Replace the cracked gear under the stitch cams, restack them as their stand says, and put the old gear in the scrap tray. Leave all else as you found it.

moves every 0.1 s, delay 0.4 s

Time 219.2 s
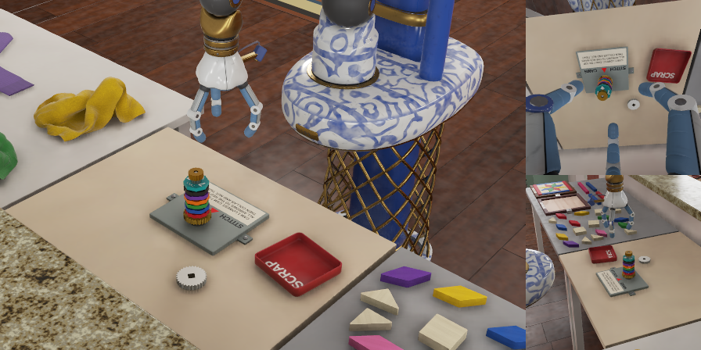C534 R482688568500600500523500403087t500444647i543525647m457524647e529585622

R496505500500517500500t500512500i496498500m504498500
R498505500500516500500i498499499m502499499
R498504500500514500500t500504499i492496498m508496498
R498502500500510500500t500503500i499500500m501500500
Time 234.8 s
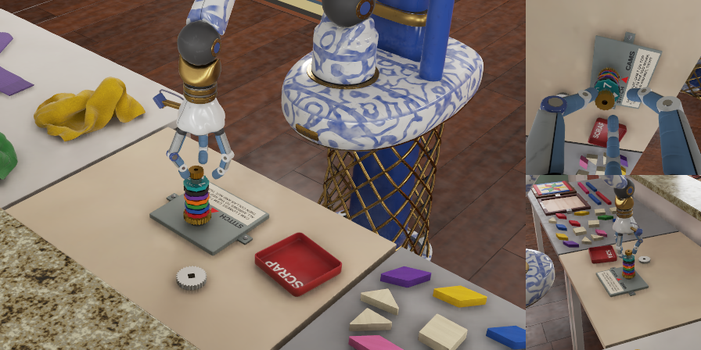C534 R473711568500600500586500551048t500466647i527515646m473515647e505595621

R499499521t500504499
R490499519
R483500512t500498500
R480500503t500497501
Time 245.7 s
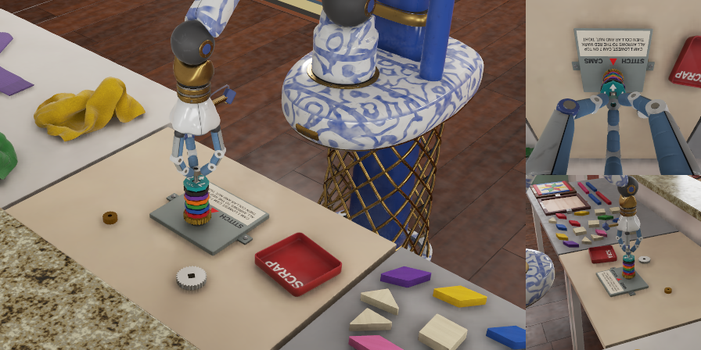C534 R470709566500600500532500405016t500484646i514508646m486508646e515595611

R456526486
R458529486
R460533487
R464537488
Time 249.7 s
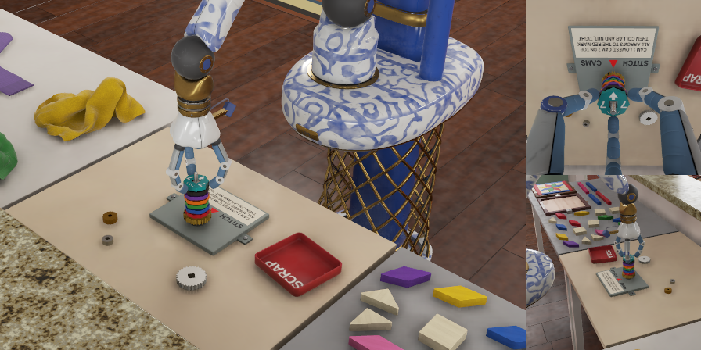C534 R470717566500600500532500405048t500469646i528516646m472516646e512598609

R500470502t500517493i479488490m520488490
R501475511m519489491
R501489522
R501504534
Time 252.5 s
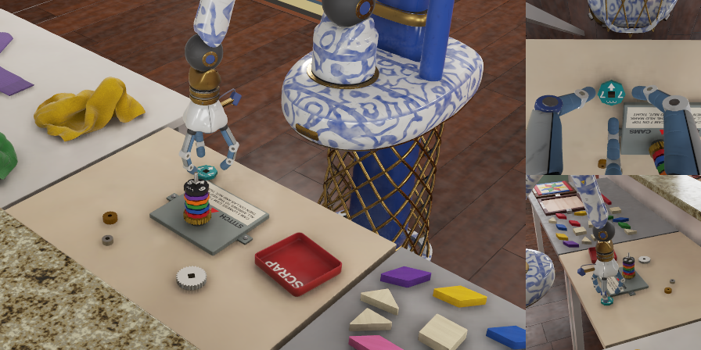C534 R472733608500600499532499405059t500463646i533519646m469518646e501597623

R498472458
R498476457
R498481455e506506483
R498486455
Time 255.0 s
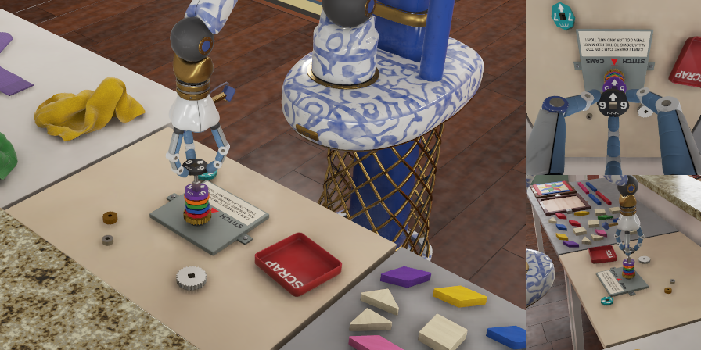C534 R470709567499600500532500405042t500471646i525514646m475515646e515594613

R482529538
R483533536
R486538531
R488542525t500511496i485492494m514491494
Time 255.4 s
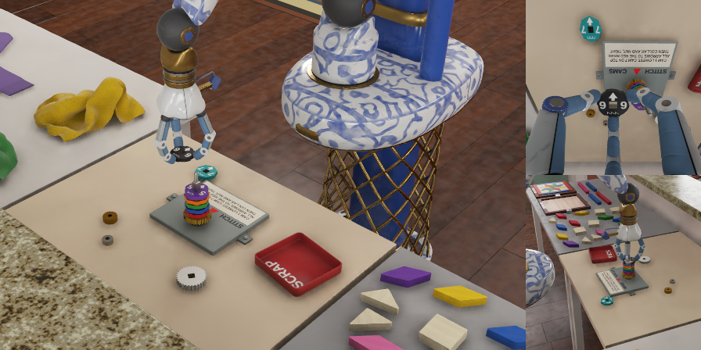C534 R462712584500600499532499405042t500471646i525514646m475515646e510594618

R492539516t500504499i495497499m505497499
R496532508t500499500i501500500m499500500
R499520503t500499500i501501500m499501500
R500510501t500498500i501501500m499501500
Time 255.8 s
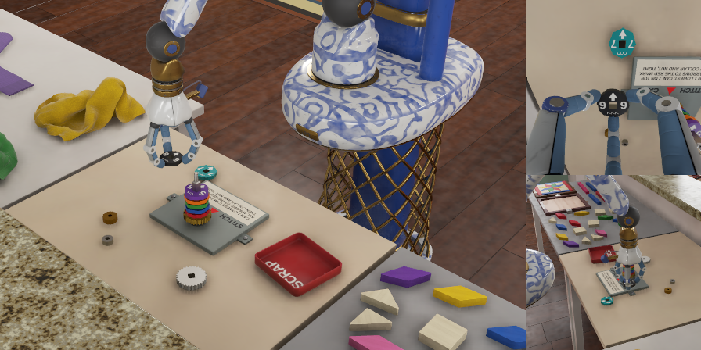C534 R455727599500600499532499405042t500471646i525514646m475515646e499599621

R499503500t500498500i502501500m499501500
Rt500496500i503502500m497502500
Ri504502500
Rt500498500
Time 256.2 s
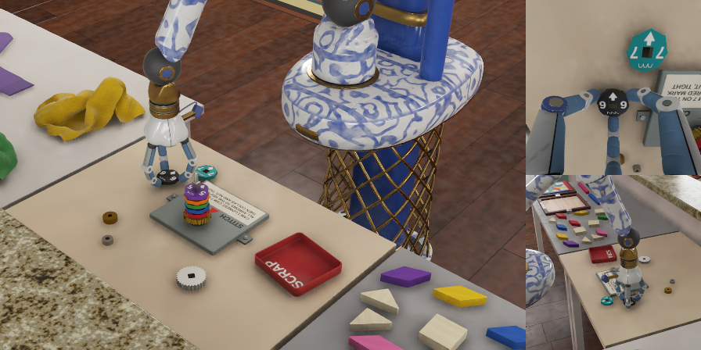C534 R453741603500600500532499405046t500469646i527515646m473515646e490607620

R501499500i504502500
R501493500i503502500e506496497
R501485499m499500500e511490498
R504470492t500499500m499501500e519482501
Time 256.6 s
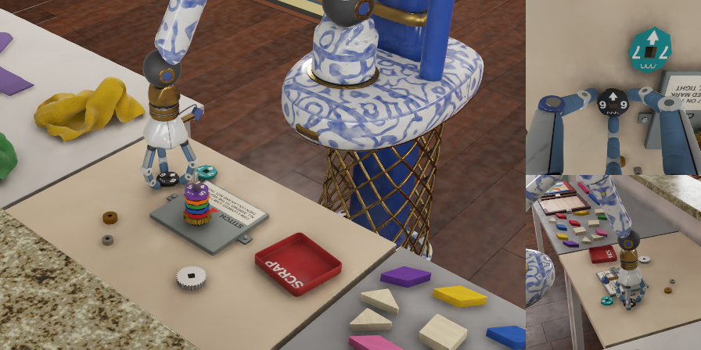C534 R452741603500600499532499405051t500466646i528516646m471517646e490608620

R507459484m498501500
R513456474
R517459466t500499500i500500501
R519465461
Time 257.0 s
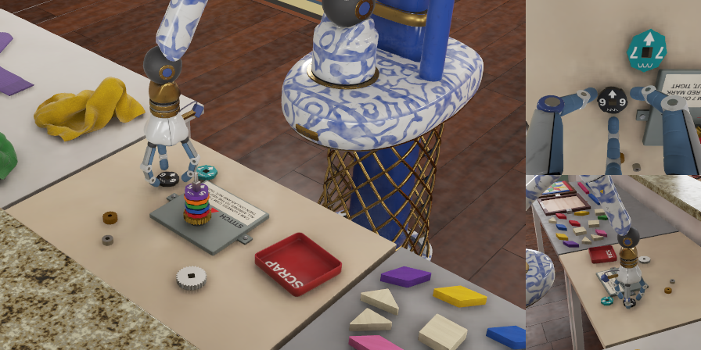C534 R453739603500600499532499405054t500465646i532518646m470517646e492606619

R520469457
R522473454
R522479454
R519491462
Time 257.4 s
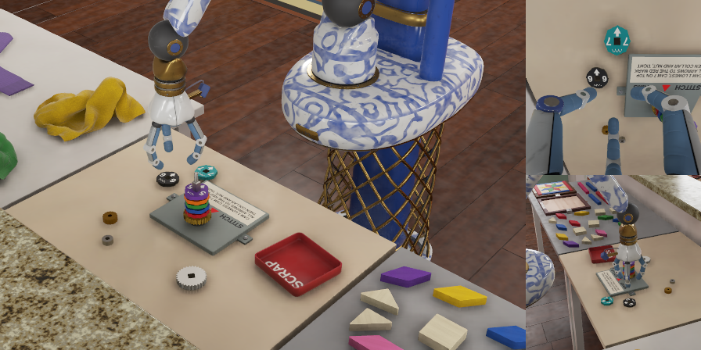C534 R457721593499600500532500405057t500464646i532518646m468518646e505596619

R514502471
R507515483
R502525495
R500528500
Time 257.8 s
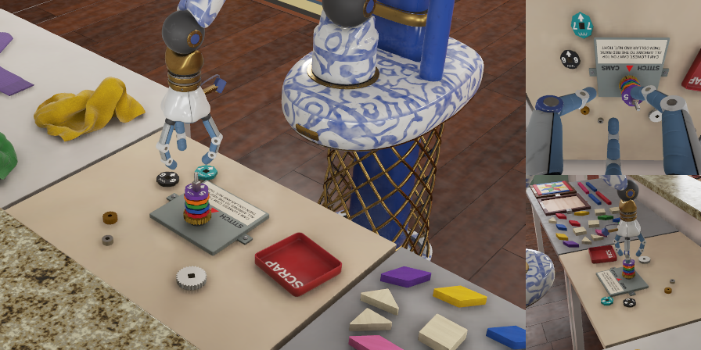C534 R466709574499600500532500405057t500464646i532518647m468519646e514594615

R500524501t500502501i497499500m502499500
R500517500t500504501i495498500m504498500
R500509500i495498500
Rt500505500i495497500m504498500
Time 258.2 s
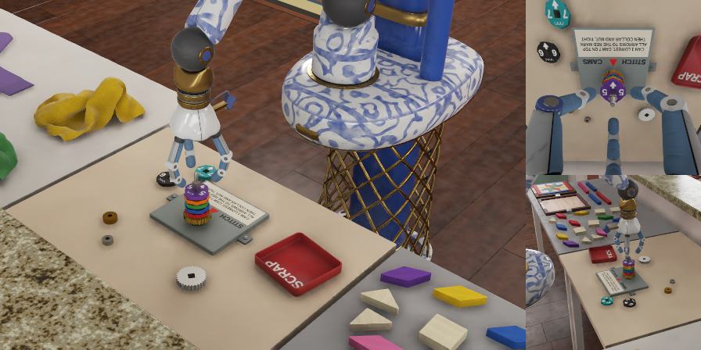C534 R470715566500600500532500405057t500464646i532518647m468519646e514598609

Rt500506500i496497500m504497500
Rm504497500
R500500500t500504498i495497498m503498499
R500498500t500509496i487492495m511494496
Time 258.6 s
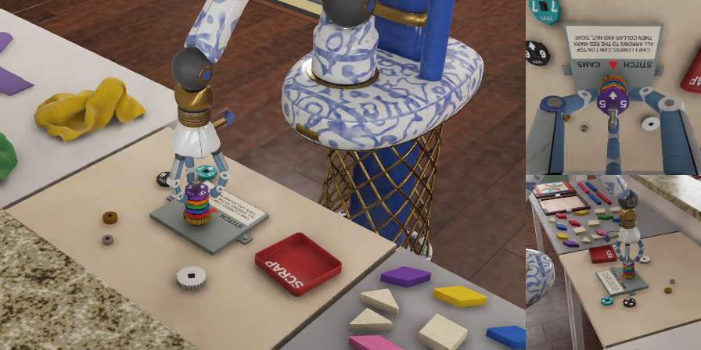C534 R470722566500600500532500405050t500467647i528517647m471517646e511601606

R500489500t500514494i482489491m516490492
R500477500t500515494i481489491m518490492
R500469500t500516494i480489491m518489492
R498467501
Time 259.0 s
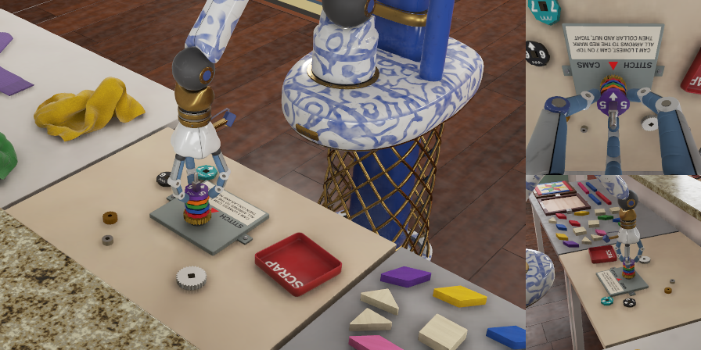C534 R470722566500600500532500405045t500470647i526515647m474516647e511601606

R491476506m519489492
R482488511
R471501517
R464512522
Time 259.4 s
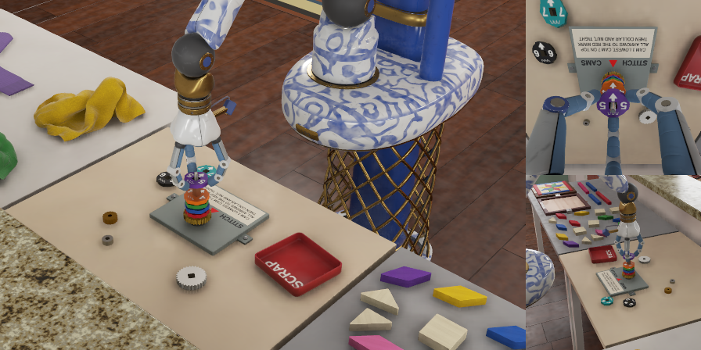C534 R470714566500600500532500405042t500471646i525514646m475515646e514597609

R461521524e476515498
R463526523
R466530521
R469534519
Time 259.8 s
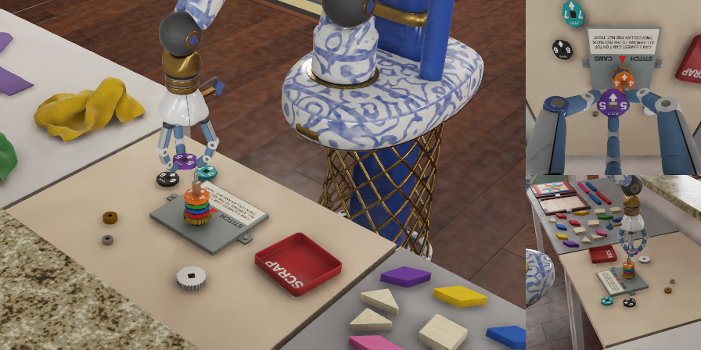C534 R463708571500600500532500405042t500471646i525514646m475515646e512596613

R474539516
R479541513t500512496i485491494m515492494
R487537509t500504499i495497499m505497499
R493531504t500499500i501500500m499500500
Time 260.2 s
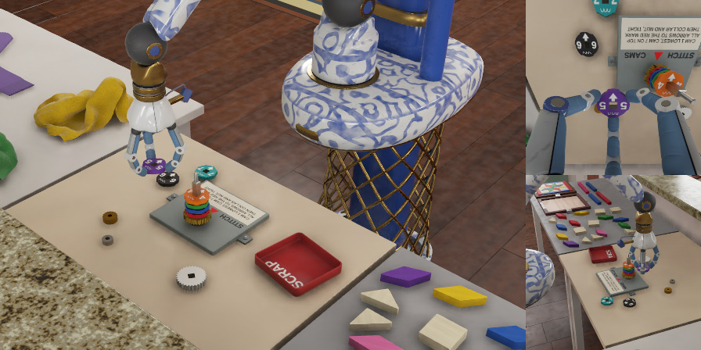C534 R447719580500600500532500405042t500471646i525514646m475515646e500603613

R498519500t500499500i501501500m499500500
R500510500t500498500i501501500m499501500
R500503500t500498500i501501500m498501500
Rt500495500i505503500m496502500
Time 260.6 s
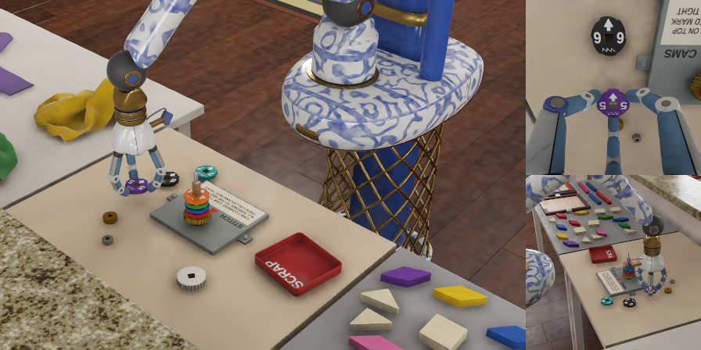C534 R439734586501600500532500405042t500471646i525514646m475515646e489615612

Ri506503500m496503500
Ri507504500m497502500
R501499500
R501493500i504502500
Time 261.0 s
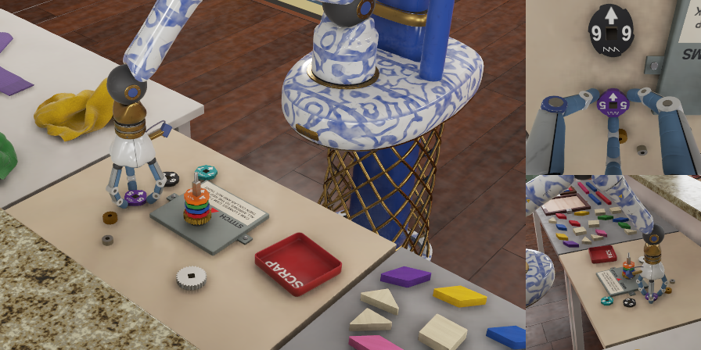C534 R438741586500600500532500405047t500468646i527516647m472516646e487618611

R501485500i501500500
R504473498i499499500
R510463494i498499500
R517458490
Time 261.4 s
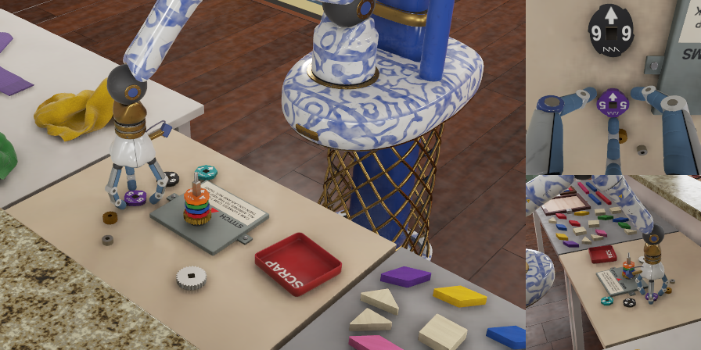C534 R438741586500600500532500405057t500464646i532519646m469518646e487618611

R522459487
R526462484
R529465482
R531469481
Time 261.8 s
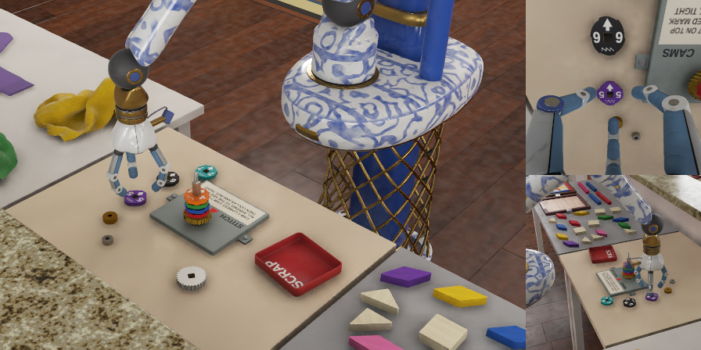C534 R440731585500600499532500405058t500464646i533519646m469518646e492611613

R533472480
R536478479e526487497
R536487478
R529503482
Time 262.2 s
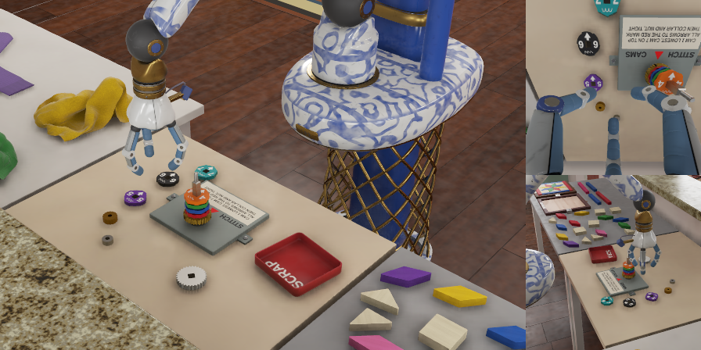C534 R450714579499600500532500405057t500464646i532519646m469518646e504600614

R519518488
R509531494
R503536498
R500534500
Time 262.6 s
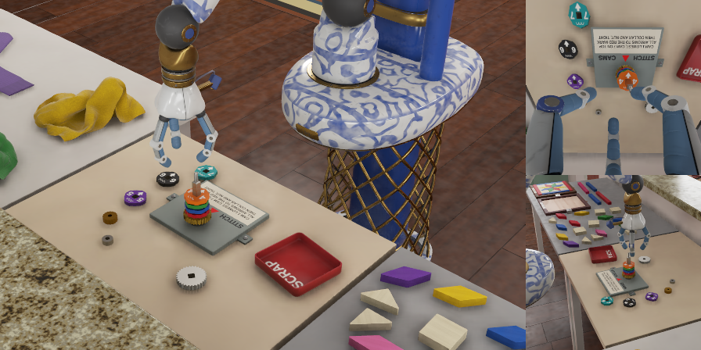C534 R465705570499600500532500405057t500464646i532519646m469518646e515594614

R499529500t500502500i498499500m502499500
R500519500t500505500i493496500m504498500
R500510500i496498500
Rt500505500i496498500m504498500
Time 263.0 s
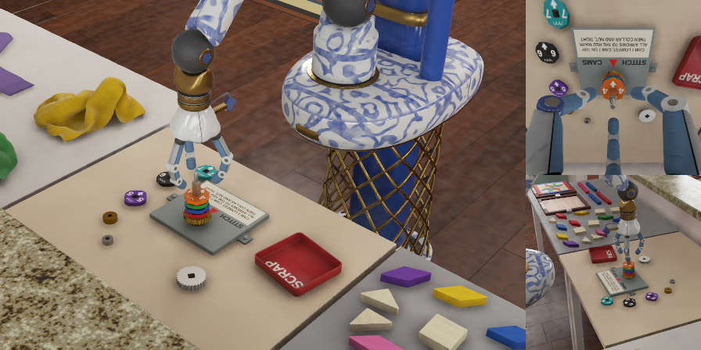C534 R470716566500600500532500405057t500464646i532519646m469518646e513598608

Rt500505500i496498500m504497500
Rt500501500
Rt500503499i496497499m504498499
R500498500t500510496i488493495m511493495
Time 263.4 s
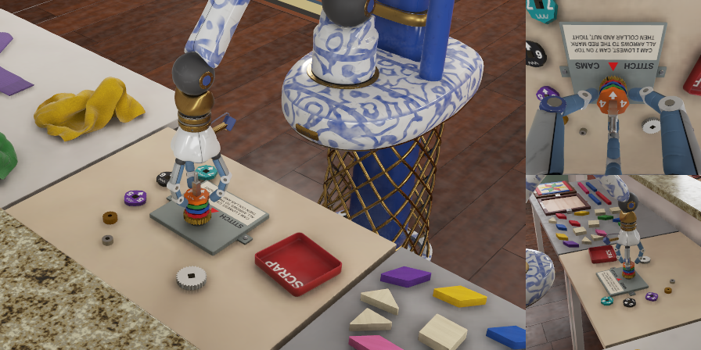C534 R470725566500600500532500405049t500468646i528516646m471517646e510602605

R500486500t500516493i481489491m518489491
R500472500t500517494i481489491m519489491
R500463501t500516494
R498461500
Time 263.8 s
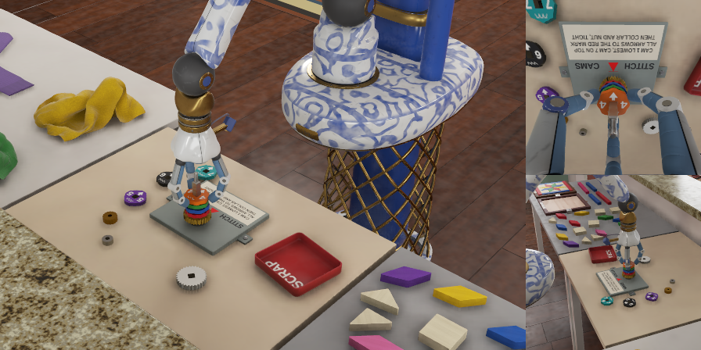C534 R470725566500600500532500405045t500469647i526515647m474515647e510602605

R489472497m518489492
R477486494t500515495
R464505492
R458520491
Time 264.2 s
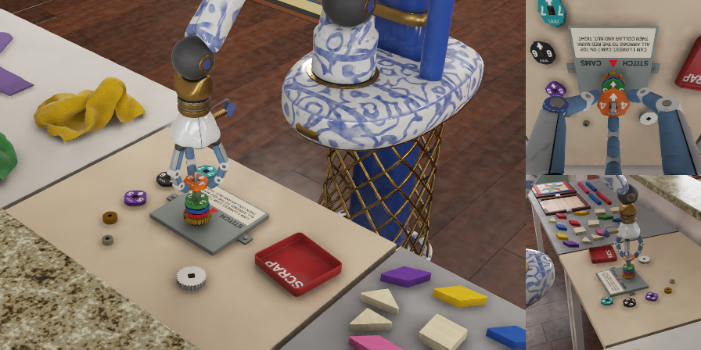C534 R470715566500600500532500405042t500471646i525515646m475515645e513597609

R459533491
R465540492
R473546493e476538483
R479549495t500511496i486492494m514492494e480538484
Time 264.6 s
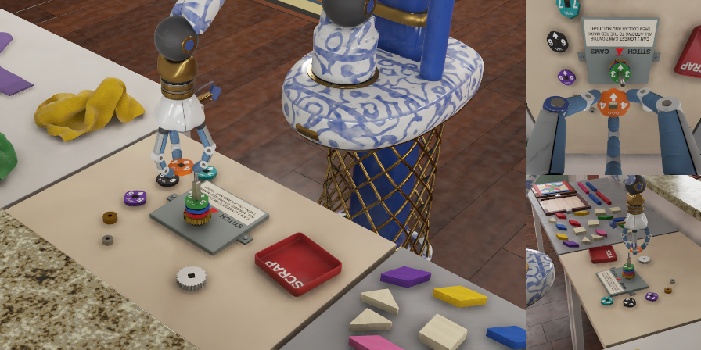C534 R463708565500600500532500405042t500471646i525515646m475515646e510599609

R488545497t500504499i495497499m505497499
R494537499t500499500i501500500m499500500
R499523500t500499500i501501500m499501500
R500512500t500498500i501501500m499501500
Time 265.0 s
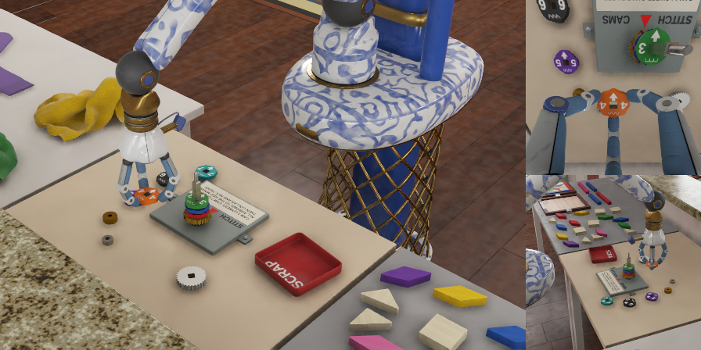C534 R446725561501600500532500405042t500471646i525515646m475515646e498614602

R500504500t500498500i502501500m498501500
Rt500495500i504502500m496502500
Rm496502500
hold
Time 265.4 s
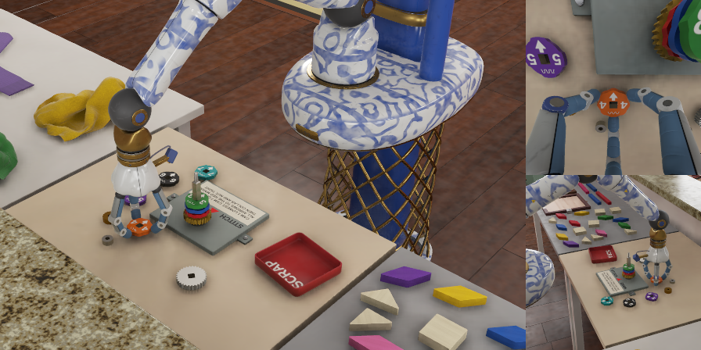C534 R442740560500600500532500405046t500469646i527516646m473516646e492625598

R501499500i502501500
R500493500t500499500
R500484500m499500500
R502470501
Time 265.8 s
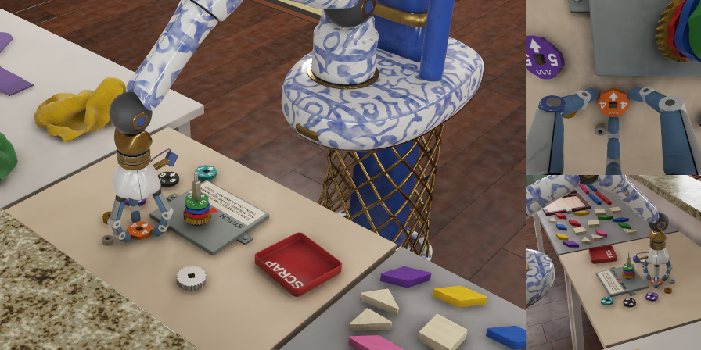C534 R442741560500600500532500405051t500466646i529517646m471517646e492626598

R504458501
R509452502
R514451504
R523456506
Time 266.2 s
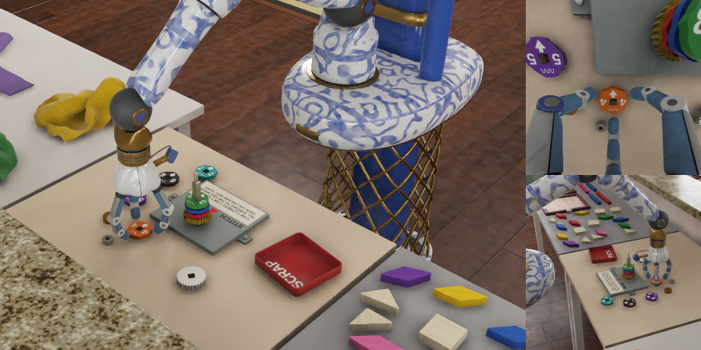C534 R443738560500600500532500405056t500464646i531518646m469518646e493624599

R531460507
R539470509
R543482510
R540499509
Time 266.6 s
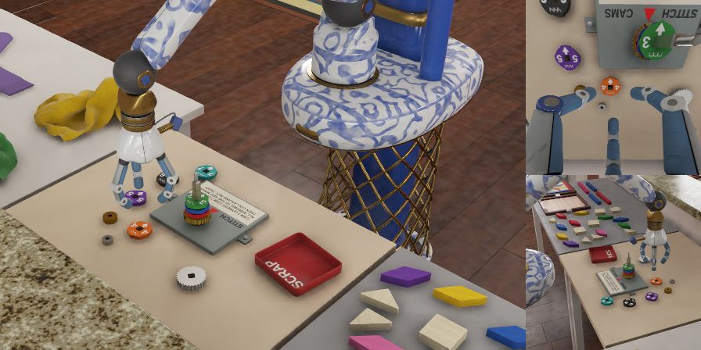C534 R446719561499600499532500405057t500463646i532518646m468518646e500611604

R532514507
R517529504
R506538502
R500540500e489519482
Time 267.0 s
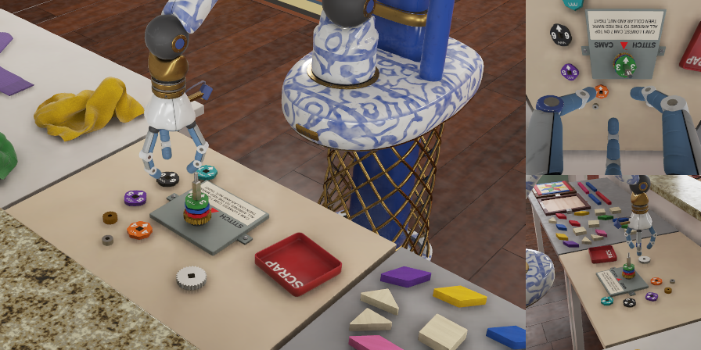C534 R461706564499600499532500405057t500463646i532518646m468518646e512597611

R500535500t500502500i498499500m502499500
R500523500t500505500i496498500m504498500
R500512500
Rt500505500i496498500m503498500
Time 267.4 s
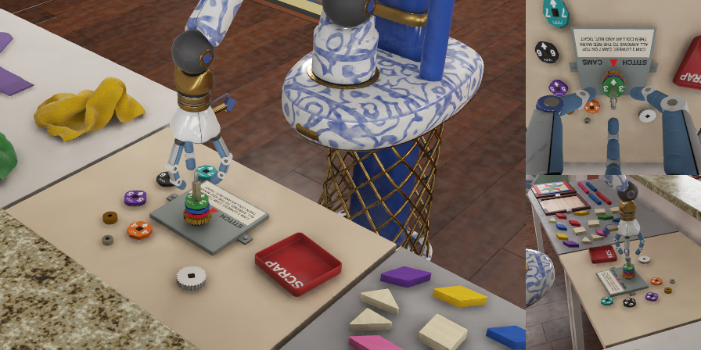C534 R470717566500600500532500405057t500463646i532518646m468518646e513598609

Rt500505500i496498500m503498500
Rm503498500
R500500500t500499500i497498500m503498500
R500498500t500505498i494496498m506496498
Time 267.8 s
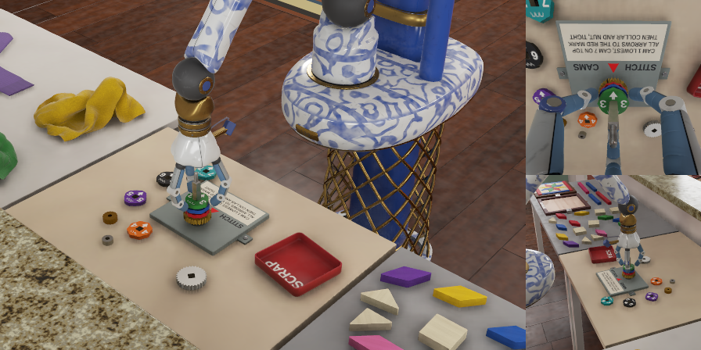C534 R470728566500600500532500405050t500467646i529517646m471517646e509604604

R500490500t500512496i486492495m514492495
R500481500t500518493i480489491m520489491
R500472500
R500468500t500516494i481489491
R500467500
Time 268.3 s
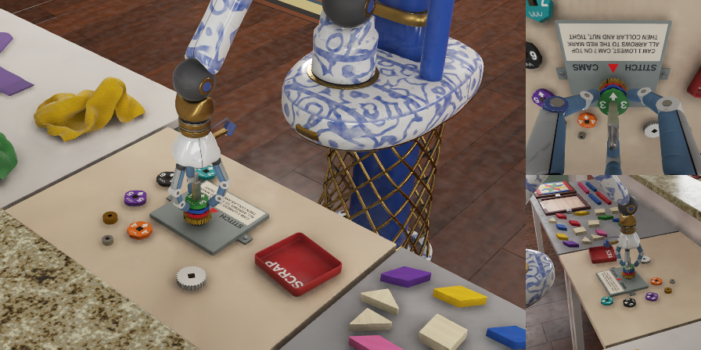C534 R470727566500600500532500405045t500469647i526515647m474515646e510604604

R499469499
R494478493
R486489484
R478503475
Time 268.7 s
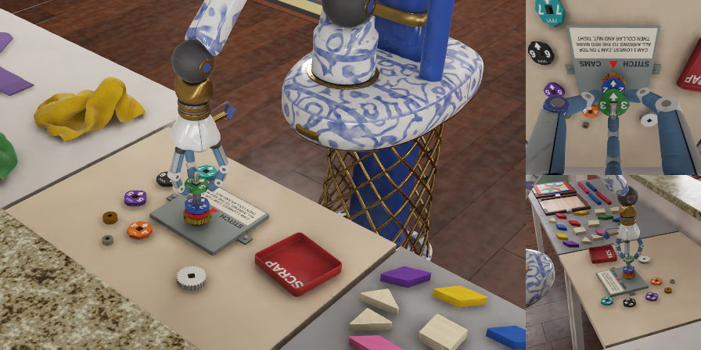C534 R470719566500600500532500405042t500471646i525515646m475515646e513598608

R472512468
R471520466
R472526468
R474531471
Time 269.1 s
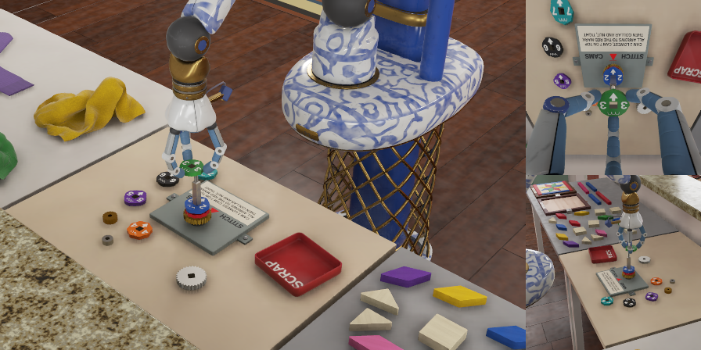C534 R467707563500600500532500405042t500471646i525515646m475515646e514597610

R477534473
R480539476
R484543481t500512496i486491494m514491494
R489539488t500504499i495497499m505497499
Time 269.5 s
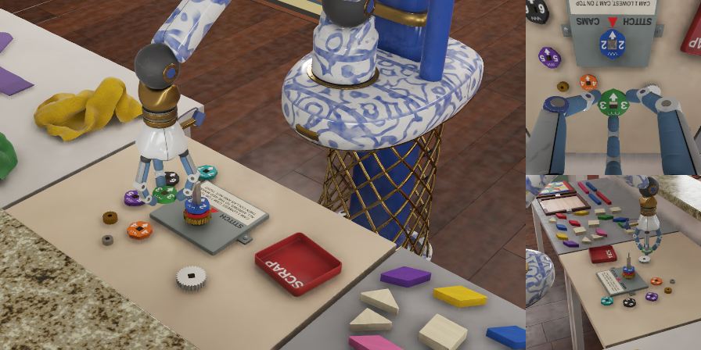C534 R455715550500600501532501405042t500471646i525515646m475515646e505611599

R494532494t500499500i501500500m499500500
R498521498t500499500i501501500m499501500
R500511500t500498500i501501500m499501500
R500504500t500498500i502501500m498501500
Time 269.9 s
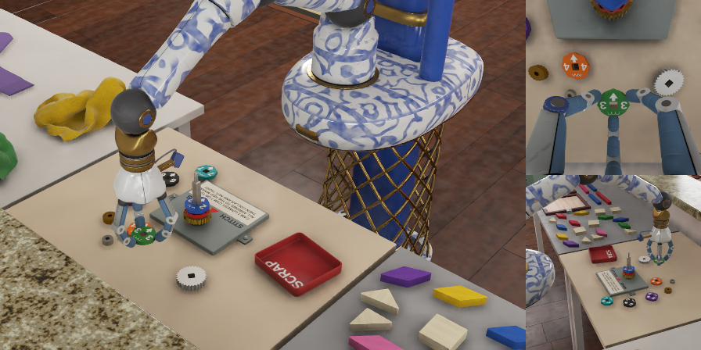C534 R447729540500600501532501405042t500471646i525515646m475515646e497631592

Rt500495500i504502500m496502500
Ri504502500
hold
R500499500t500498500i502501500
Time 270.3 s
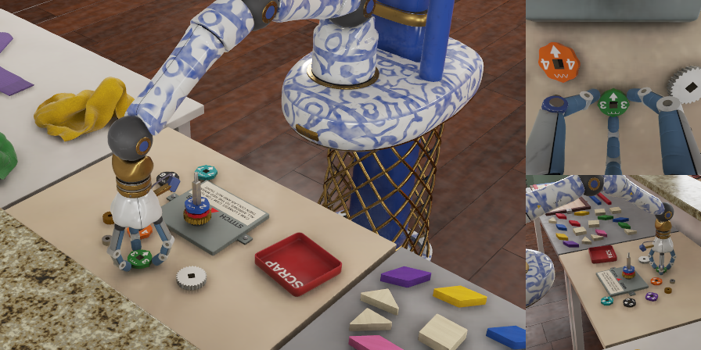C534 R445741538500600500532500405046t500469646i527516647m473516646e495639590

R500493500
R501485501
R505471506e509474504
R510460512
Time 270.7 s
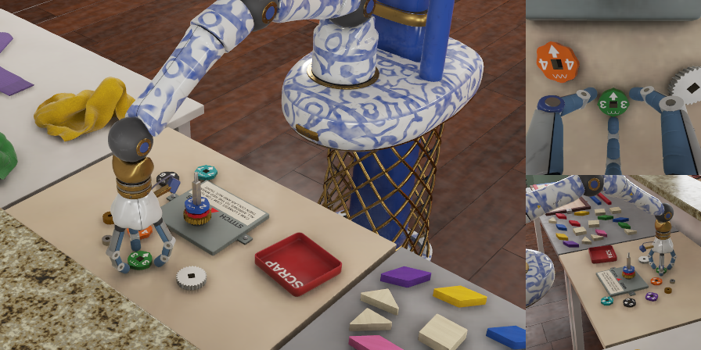C534 R445741538500600500532500405055t500464646i531518647m469518646e495639590

R517456519
R522459526
R527464531
R529467534
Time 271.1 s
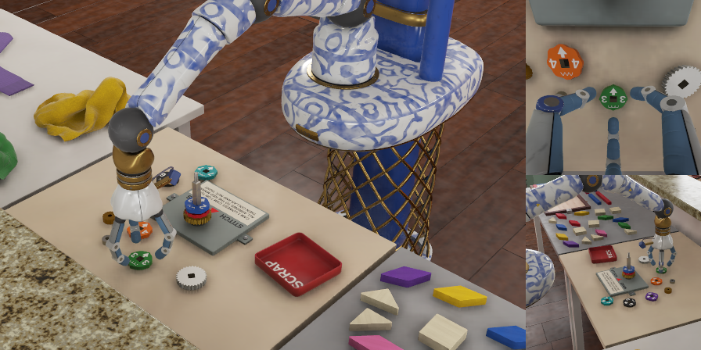C534 R446735539499600500532500405057t500463646i531518647m469518646e496633591

R531472536
R531479536
R526490531
R520503523
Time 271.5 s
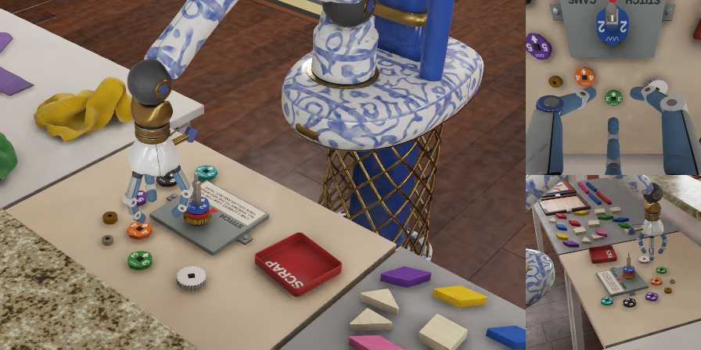C534 R453719547499600499532499405057t500463646i532518647m469518646e504612599

R511524512
R503540504
R500546501
R500541500t500502500i498499500m502499500
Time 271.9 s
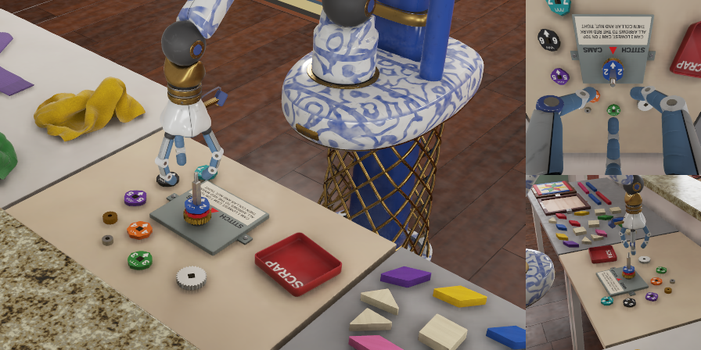C534 R467708563499600499532499405057t500463646i532518647m469518646e514597610

R500528500t500505500i496498500m504498500e493515487
R500512500
R500503500t500505500i496498500m504498500
R500500500t500505500i496497500m504498500
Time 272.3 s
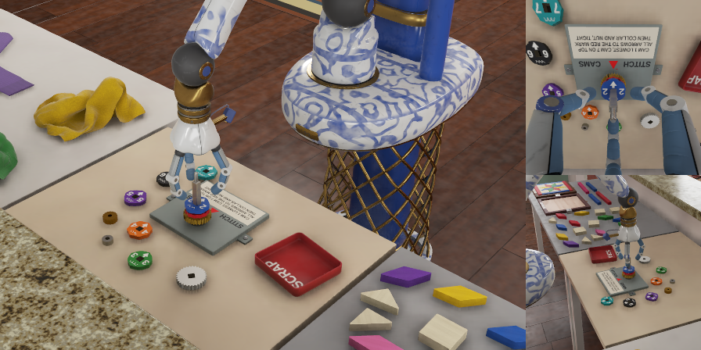C534 R470723566500600500532500405057t500463646i532518647m469518646e511601606

R500500500t500501500i498499500m502499500
Rt500507498i491495497m509495497
R500498500t500513495i483490493m516490493
R500488500t500516494i480488491m520488491
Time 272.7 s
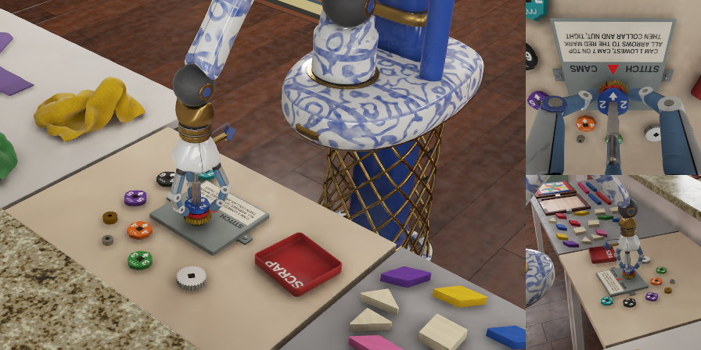C534 R470730566500600500532500405048t500468646i528516647m473516646e508605603

R500477500
R500468501
R500465500i481490491
R500463500
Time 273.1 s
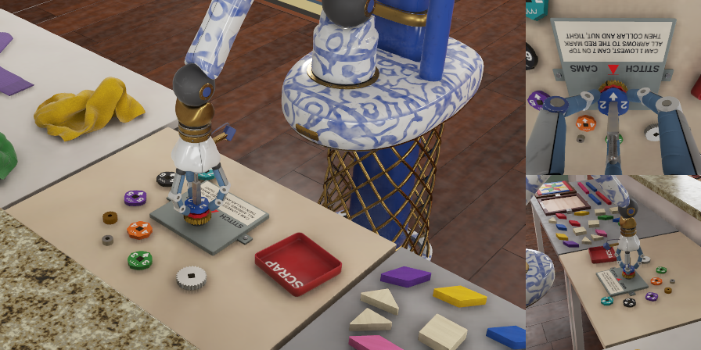C534 R470730566500600500532500405043t500470646i526515646m475515646e509605603

R501466498
R506476490
R512488478
R518501465
